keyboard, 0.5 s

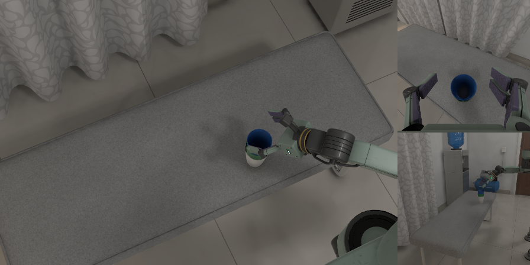R 197 1525 696, -64 64 43, 56 0 83, 106. Camera 2156, 2 91 41, 100 -2 0

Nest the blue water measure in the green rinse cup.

> r45
